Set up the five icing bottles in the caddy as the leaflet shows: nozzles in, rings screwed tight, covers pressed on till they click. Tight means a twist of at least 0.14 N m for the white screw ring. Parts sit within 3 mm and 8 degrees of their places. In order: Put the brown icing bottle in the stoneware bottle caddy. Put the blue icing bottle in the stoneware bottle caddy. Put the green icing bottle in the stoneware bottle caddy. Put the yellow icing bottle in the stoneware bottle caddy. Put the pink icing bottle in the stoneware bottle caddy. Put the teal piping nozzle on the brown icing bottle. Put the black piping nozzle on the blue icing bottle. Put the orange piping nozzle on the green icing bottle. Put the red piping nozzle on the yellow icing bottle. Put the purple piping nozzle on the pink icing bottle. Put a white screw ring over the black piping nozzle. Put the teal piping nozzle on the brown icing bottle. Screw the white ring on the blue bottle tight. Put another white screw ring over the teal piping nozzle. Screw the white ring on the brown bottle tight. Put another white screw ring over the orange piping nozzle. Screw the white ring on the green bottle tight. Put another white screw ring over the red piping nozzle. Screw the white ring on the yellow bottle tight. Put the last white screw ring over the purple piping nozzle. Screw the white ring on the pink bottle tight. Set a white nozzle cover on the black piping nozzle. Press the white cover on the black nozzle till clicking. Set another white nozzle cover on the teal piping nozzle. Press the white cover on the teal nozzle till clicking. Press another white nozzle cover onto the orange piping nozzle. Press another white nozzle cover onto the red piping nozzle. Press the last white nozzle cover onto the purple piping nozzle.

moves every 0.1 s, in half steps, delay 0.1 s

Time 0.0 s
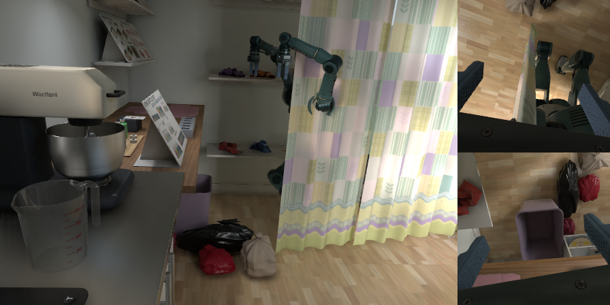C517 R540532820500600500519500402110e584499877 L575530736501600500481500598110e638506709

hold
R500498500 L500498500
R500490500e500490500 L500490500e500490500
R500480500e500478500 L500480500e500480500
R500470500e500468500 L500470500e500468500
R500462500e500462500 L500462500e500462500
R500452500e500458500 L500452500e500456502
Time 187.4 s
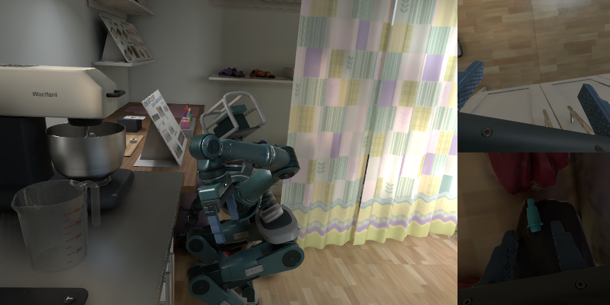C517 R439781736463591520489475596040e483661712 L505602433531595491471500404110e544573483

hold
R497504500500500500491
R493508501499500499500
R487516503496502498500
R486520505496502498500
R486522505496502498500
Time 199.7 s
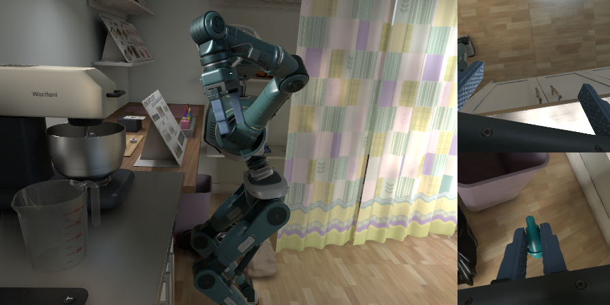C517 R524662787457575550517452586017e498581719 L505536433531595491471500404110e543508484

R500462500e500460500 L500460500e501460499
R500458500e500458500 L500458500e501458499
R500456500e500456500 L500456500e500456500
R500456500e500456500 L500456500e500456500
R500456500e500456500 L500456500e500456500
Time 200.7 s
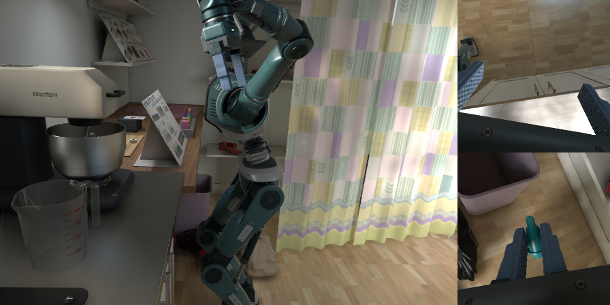C517 R524640787457575550517452586017e498559719 L505513433531595491471500404110e543486484

R500460500e500460500 L500460500e501460499
R500464500e501462499 L500464500e503460500
R500470500e503468497 L500470500e504462499
R500478500e503476497 L500478500e504472499
R499484501e501482499 L500484500e501482499
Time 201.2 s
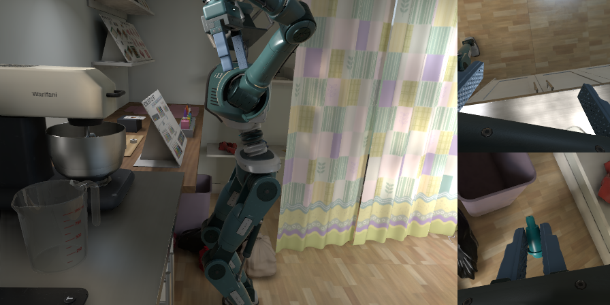C517 R524630787457575550517452586017e499549719 L505504433531595491471500404110e543475484

R500490500
L500496500
hold
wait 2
R500496500 L500496500
R500486500e500486500 L500484500e500484500
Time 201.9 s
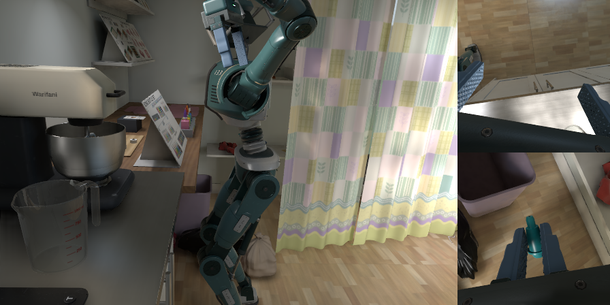C517 R524629787457575550517452586017e499546719 L505503433531595491471500404110e544473483

R500468500e500468500 L500468500e500466500
R500454500e499454501 L500454500e499454501
R500448500e496450501 L500448500e496454501
R500450500e496452501 L500450500e497456500
R500456500e500456500 L500456500e500458500
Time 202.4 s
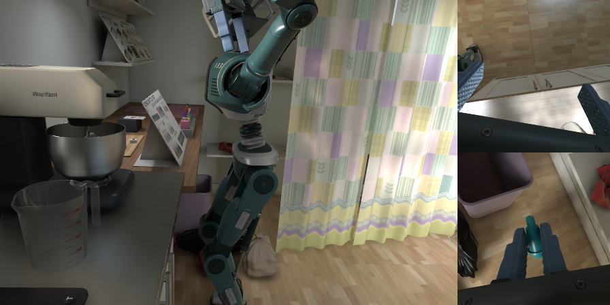C517 R524620787457575550517452586017e498538719 L505494433531595491471500404110e543465484

R500460500e500458500 L500460500e500458500
R500458500e500458500 L500458500e500458500
R500466500e501464499 L500466500e504460499
R500482500e504478496 L500480500e506472498
hold
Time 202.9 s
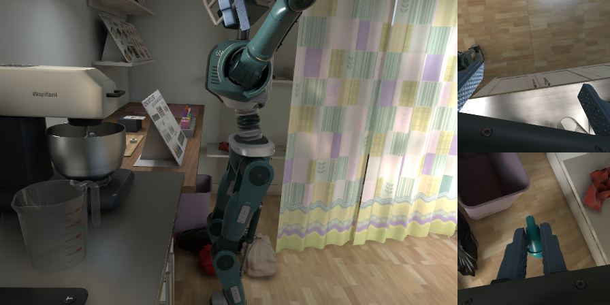C517 R524609787457575550517452586017e498527719 L505483433531595491471500404110e543454484

hold
hold
hold
R490496498500500503500
R478494493499498508500
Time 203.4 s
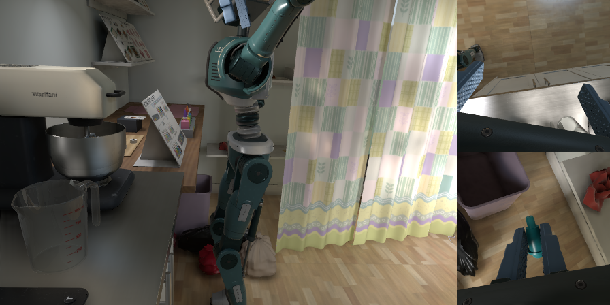C517 R524608787457575550517452586017e499526719 L505482433531595491471500404110e544452483

R460490488498498515500
R446486484494496521500
R430482479494496527500
R421476474494496532500
R417472472492494534500
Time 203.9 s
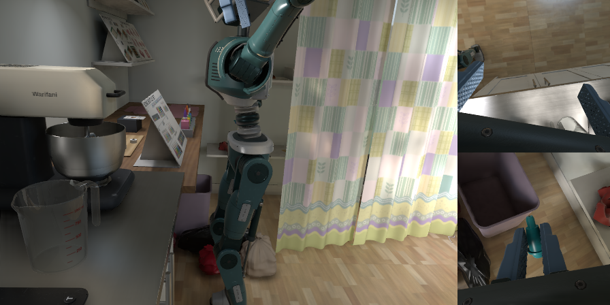C517 R512606783446569547522457588017e496522720 L505482433531595491471500404110e544452483

R418470474492494534500
R421468474494494535500
R425464473492494534500
R428462473492494534500
R428458473494494535500
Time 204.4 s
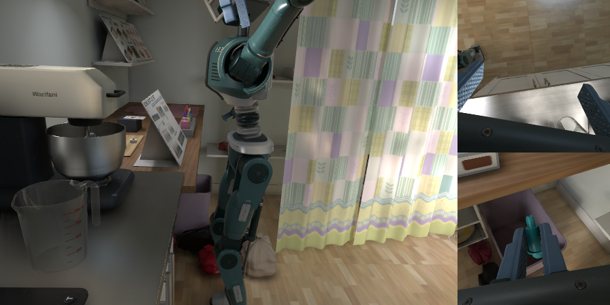C517 R493599777426554541529469591017e492516721 L505482433531595491471500404110e544452483

R431458473495494534500
R435454475494494532500
R439454474492494534500
R442452474492496534500
R448454477494496532500
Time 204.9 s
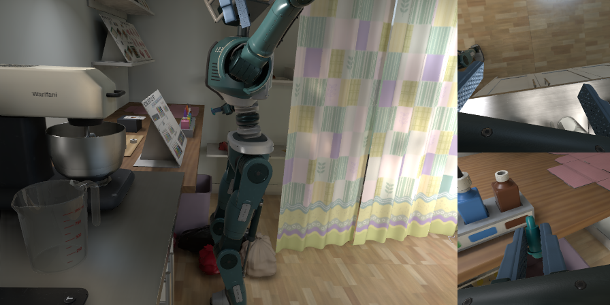C517 R473586769411529534531486594017e489510721 L505482433531595491471500404110e544452483

R455456479494494529500
R464464481496494525500
R472470487496496520500
R482478492496498514500
R488486495498498510500
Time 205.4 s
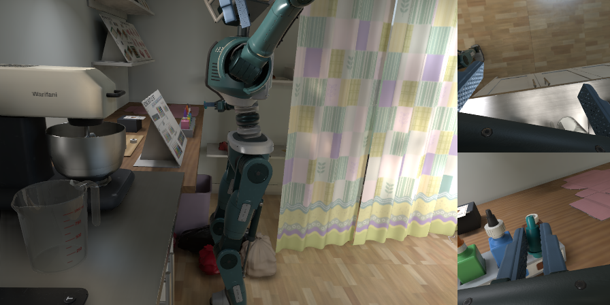C517 R462576764405508530530498595017e488507721 L505482433531595491471500404110e544452483

R495494497
hold
hold
hold
R494500502501500501500
R487500506501500504500
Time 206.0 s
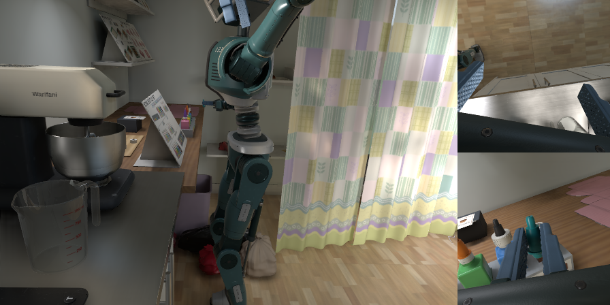C517 R461574763404504529529500596017e488506721 L505482433531595491471500404110e544452483

R475498511502502506500
R465496515502502506500
R453494520502500509500
R448494522502500511500
R448494522502500511500
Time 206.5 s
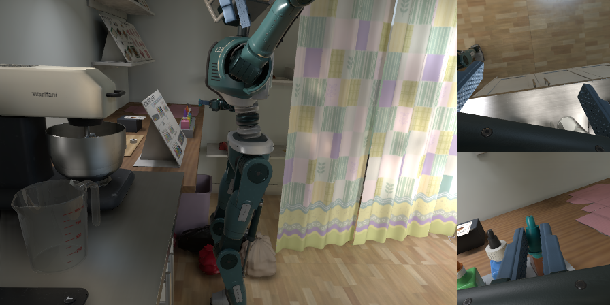C517 R453573767404498529529500596017e488508721 L505482433531595491471500404110e544452483

R451496520504500510500
R461500516504500507500
R468502512502500506500
R477502510501500504500
R484500506
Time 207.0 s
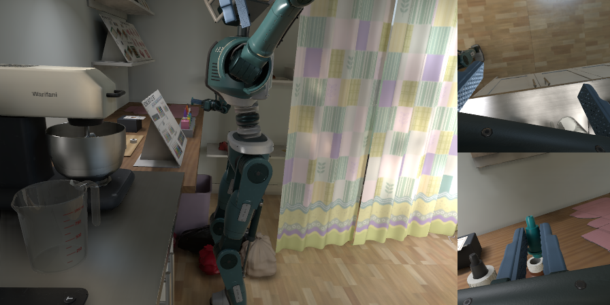C517 R442572771405489529529500596017e487512721 L505482433531595491471500404110e544452483

R493500504500500503500
hold
hold
hold
R497502497
R493504495
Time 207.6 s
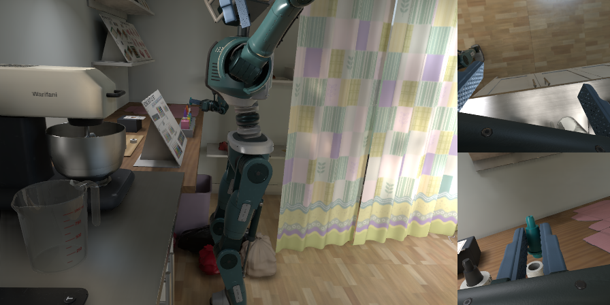C517 R440572772405487529529500596017e487514720 L505482433531595491471500404110e544452483

R489510494
R486518491
R488518492
R492514497
R496508498
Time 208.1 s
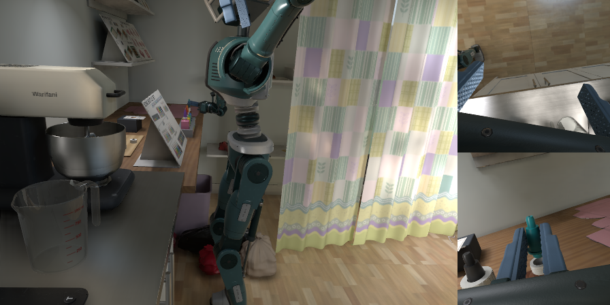C517 R437575771405487529529500596017e487516720 L505482433531595491471500404110e544452483

hold
hold
hold
R500502500
R501504501
R501506501
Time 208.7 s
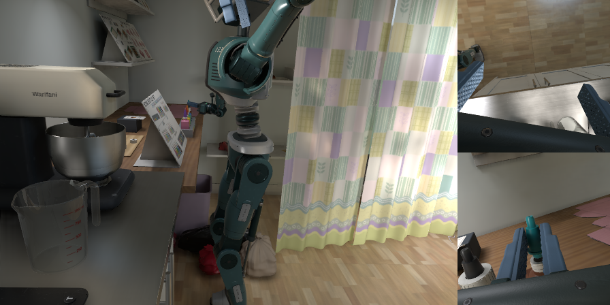C517 R437577770405487529529500596017e487517720 L505482433531595491471500404110e544452483

R500506500
R500508500
R500508500
R500508500
R500506500
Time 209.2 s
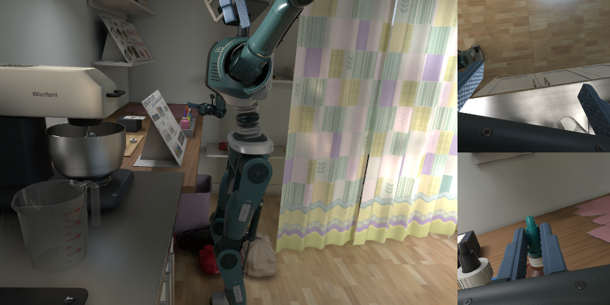C517 R437578771405487529529500596017e487519720 L505482433531595491471500404110e544452483

R500506500
R500504500
R500504500
hold
hold
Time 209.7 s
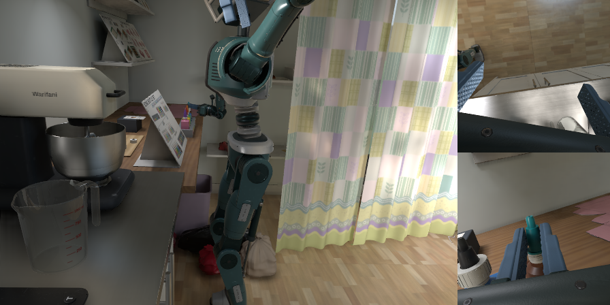C517 R437579771405487529529500596017e487521719 L505482433531595491471500404110e544452483

R500502500499500499526
hold
R500500500 L500500500
hold
hold
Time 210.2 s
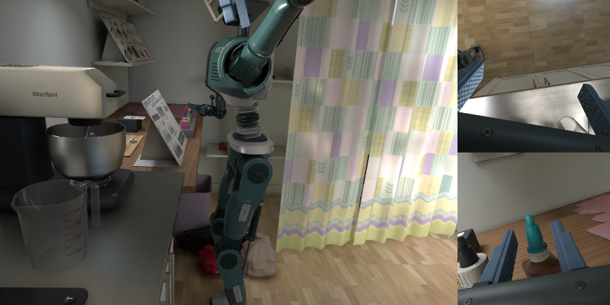C517 R437580771405488529529500596043e487520719 L505482433531595491471500404110e544452483

hold
R504498499
R510496496
R520494496
R530492492
R536492489
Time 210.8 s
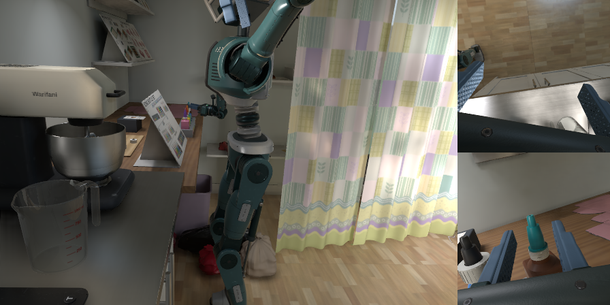C517 R439579770405488529529500596043e488519720 L505482433531595491471500404110e544452483

R536494489
R530496492
R522496494
R510496496
R504498499
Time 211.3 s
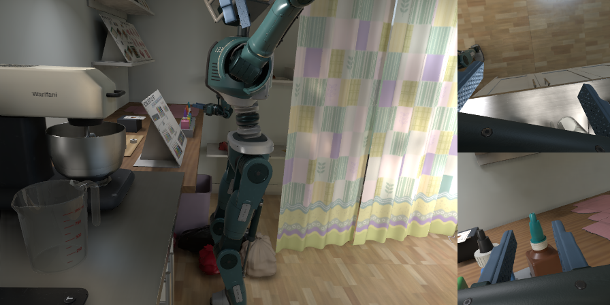C517 R447578767405488529529500596043e488517720 L505482433531595491471500404110e544452483

hold
hold
hold
R503492497
R506480498500500497500
R510464496499500496500
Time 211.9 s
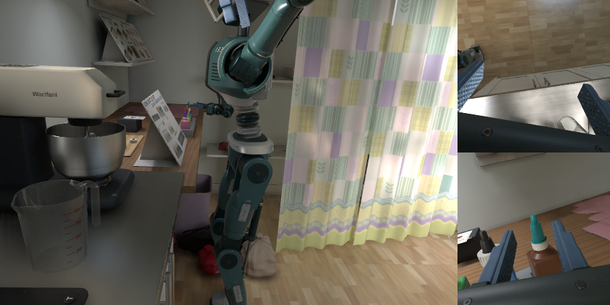C517 R448576767405488529529500596043e488516720 L505482433531595491471500404110e544452483

R514450495499500493500
R517436495498500491500
R516424497496500490500
R513420497496500490500e496408490
R509420498496500490500e497410484
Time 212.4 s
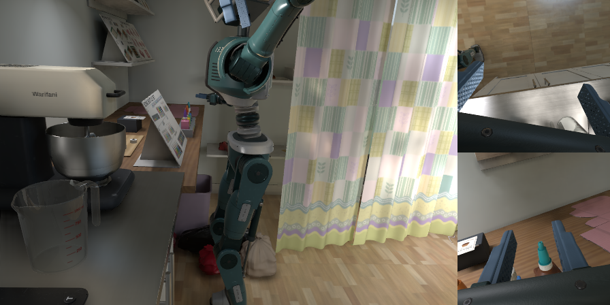C517 R451563766405495529529500596043e486499720 L505482433531595491471500404110e544452483

R507420499498500491500
R504420499496498490500
R504422499496500490500
R504420499498500489500
R504424499499500490500
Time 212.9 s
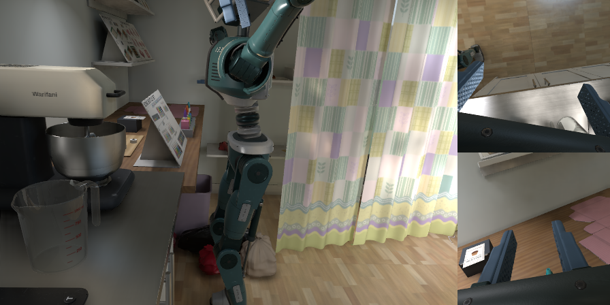C517 R453540765405506530530500595043e484477714 L505482433531595491471500404110e544452483

R503432500498498491500
R503442500498498494500
R504454499498500494500
R504468499
R501478499500500497500
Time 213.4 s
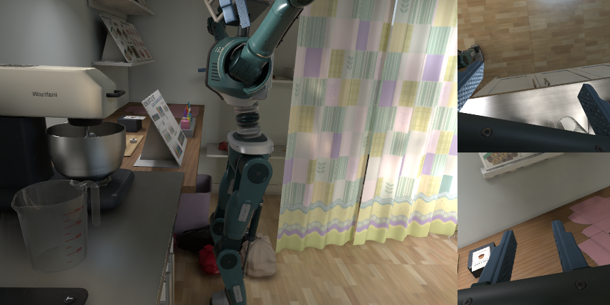C517 R454524765405513529530500596043e481463706 L505482433531595491471500404110e544452483

R500490500
hold
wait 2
R500502503
R500506506503504497500
R498512510507506496500e508498501
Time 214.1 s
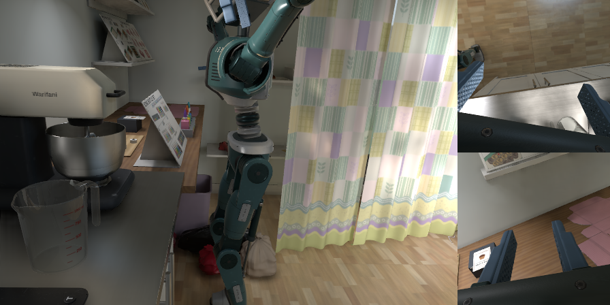C517 R455522765405514529529499596043e480461704 L505482433531595491471500404110e544452483

R498516513509508495500e515498502
R496522517510510494500e520498504
R496528520513512491500e522498504
R494532521516514488500e525498504
R494536521518514484500e528500505
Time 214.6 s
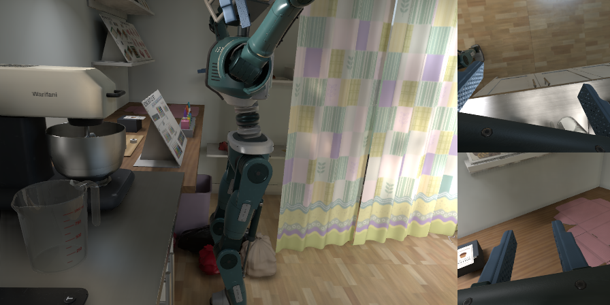C517 R454527769409516538537489592043e484460705 L505482433531595491471500404110e544452483

R492542521517514480500e534500505
R492546521517514477500e538502507
R490550516516510473500e538504507
R487552512515506468500e541506507
R484554509516504464500e543508507
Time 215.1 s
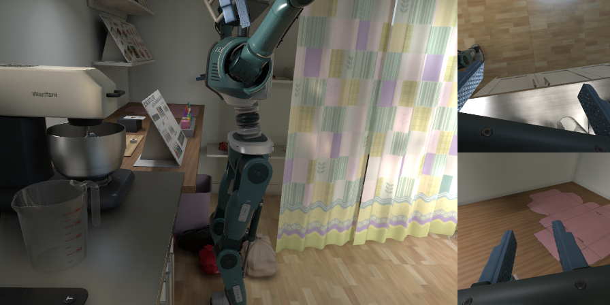C517 R452538775418525551543468584043e493461707 L505482433531595491471500404110e544452483

R484552506518500460500e545510508
R483552502517494456500e545514508
R483548499517486453500e546516507
R483544493517480450500e546520507
R485540492519476449500e546522507
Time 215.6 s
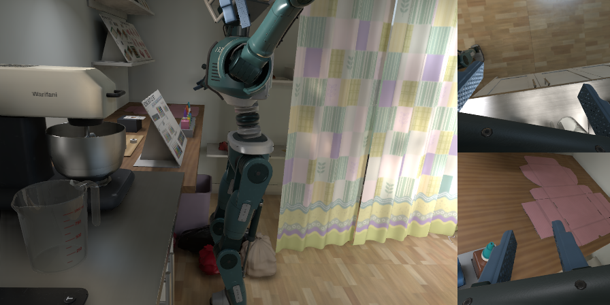C517 R447552776429545555524442578043e505465709 L505482433531595491471500404110e544452483

R488536489519470446500e545526508
R492530491519466446500e543530507
R499524493517460447500
R505520490517456447500e538534507
R513512497517454447500e529532506
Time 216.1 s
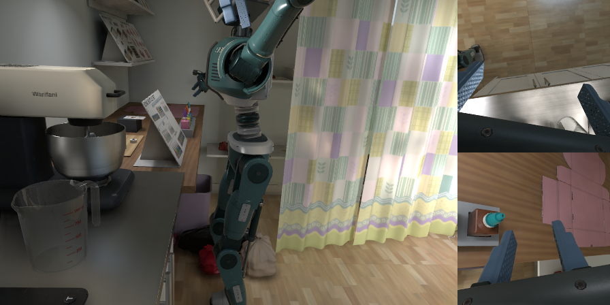C517 R445561774442567546472431566043e517473711 L505482433531595491471500404110e544453483

R520510498515452447500e529536506
R527506500513450451500e528540507
R534504502511450453500e527540506
R540502502510450454500e524542506
R544500501506452455500e521544506
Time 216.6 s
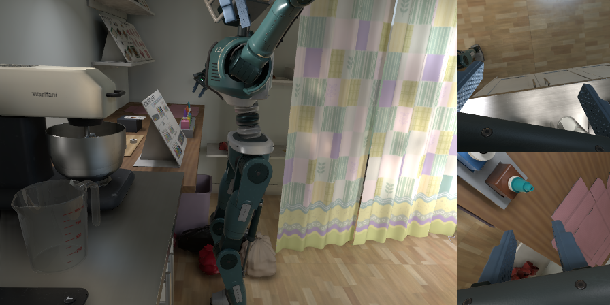C517 R451563774460585535421449534043e524482712 L505482433531595491471500404110e544452483

R547498499501452459500e515540505
R547496496497454463500e514538504
R546496494495456467500e511538504
R544496493493458471500e508536503
R542496490490462474500e507532502
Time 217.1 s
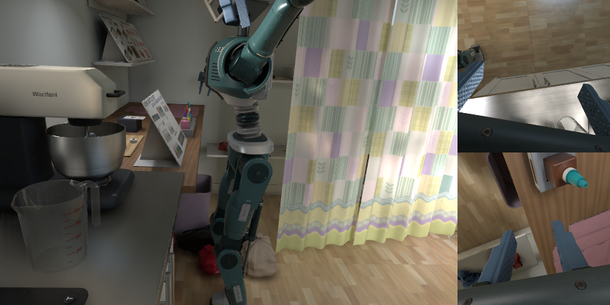C517 R463562773480596522402481494043e529493713 L505482433531595491471500404110e544452483

R540496488489466478500e503528503
R536496487488468481500e500522503
R532496488488472484500e503524500
R528494489489476488500e501520501
R523496490491480490500e497514503
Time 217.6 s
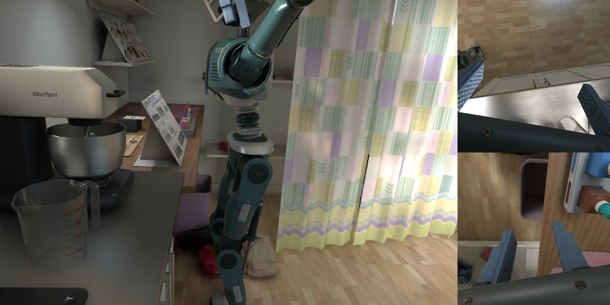C517 R472561770493599509406497467043e530500714 L505482433531595491471500404110e544452483

R519498491492484491500e499512501
R512496492493488495500e497510503
R509498495496492498500e501508501
hold
hold
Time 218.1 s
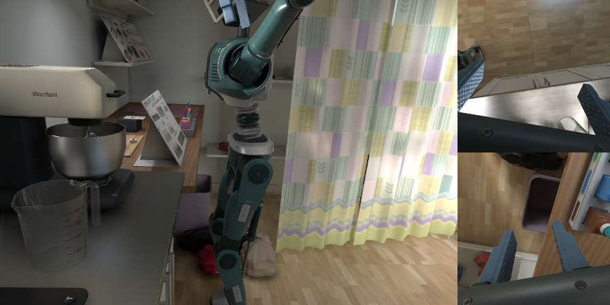C517 R478560767500600500412500453043e531503714 L505482433531595491471500404110e544452483

R500502500499500499500
hold
hold
B500500505
B501501519
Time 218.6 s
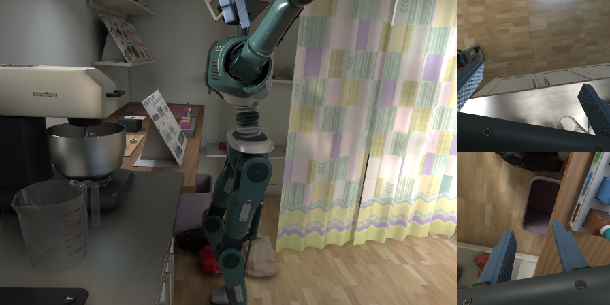C517 R478560767500600500412500452043e530503714 L505482433531595491471500404110e544452483

B502502537
B502503552
B502504557
B502504554
B502502542
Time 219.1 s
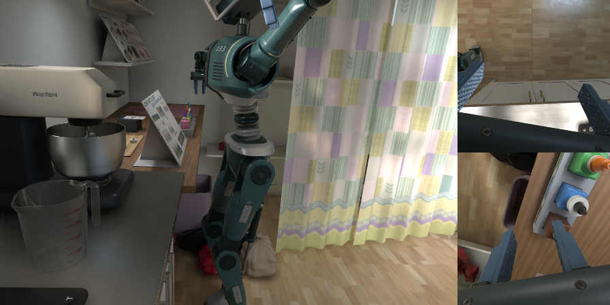C517 R453560759500600500420500441043e512503713 L526482431532595495485500401110e558452487

B501501523
hold
hold
hold
hold
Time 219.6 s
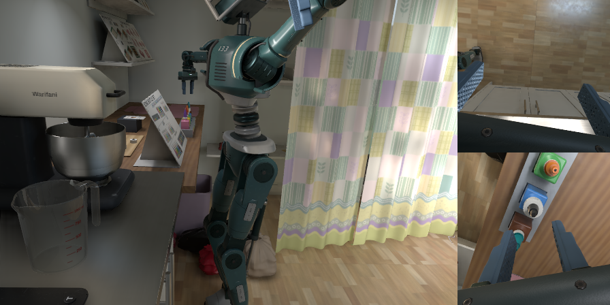C517 R439560752500600500425500434043e502503712 L538482432532595498493500400110e565452489

hold
hold
R500514500
R500532500
R498548501
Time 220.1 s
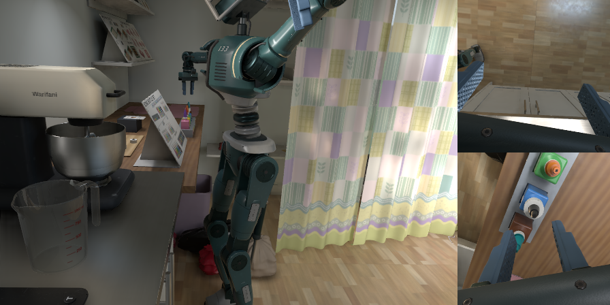C517 R439561752500600500425500434043e502504712 L538482432532595498492500400110e565452489

R499560503
R499564503
R500564500e494524501 Le501500502
R499558498
R500550500
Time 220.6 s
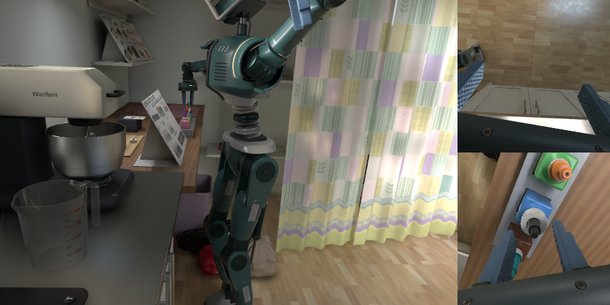C517 R439578753500600500425500434043e500507712 L538482432532595498493500400110e565452489

R500536500
R500524500
hold
R500504500
R500500500
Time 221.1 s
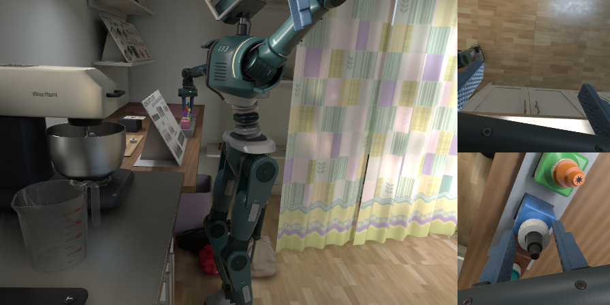C517 R439585753500600500425500434043e499510712 L538482432532595498492500400110e565452489

R500500500500500500480
hold
hold
hold
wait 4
R500500500500544500500e502506499
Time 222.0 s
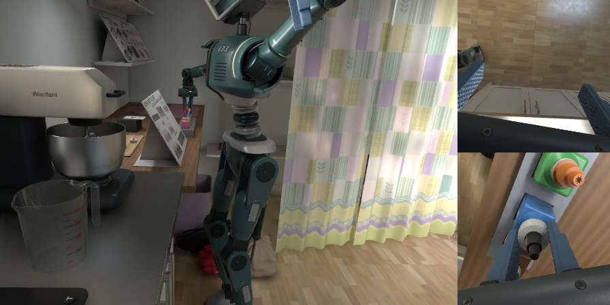C517 R439585753500600500425500434032e499510712 L538482432532595498492500400110e565452489

R500502500500588500500
R500502500500608500500
R500502500500608500500e500498500
R500502500500610500500
R500502500500608500500e500500500
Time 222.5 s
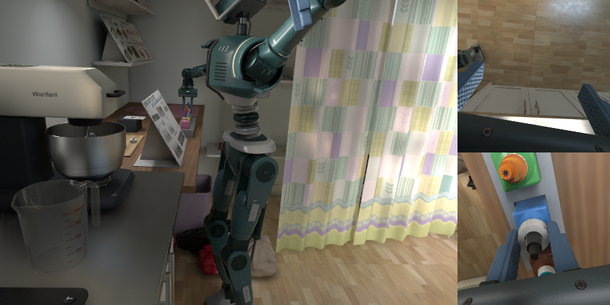C517 R439585753500600500400500508032e499510712 L538482432532595498492500400110e565452489

R500502500500608500500
R500502500500608500500e500500500
R500502500500608500500
R500502500500610500500e498502501
R500502500500608500500
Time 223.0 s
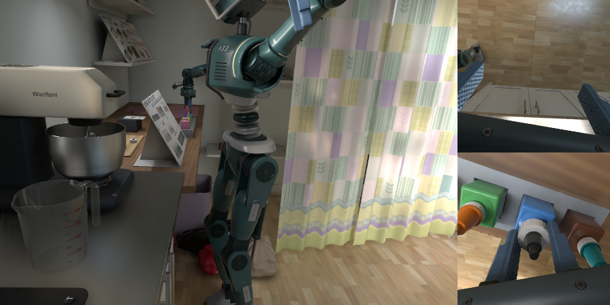C517 R439585753500600500452500588032e499509712 L538482432532595498492500400110e565451489

R500502500500610500500e498502501
R500502500500610500500
R500502500498610501500e500500500
R500502500498610501500
R500502500500610500500e498500501
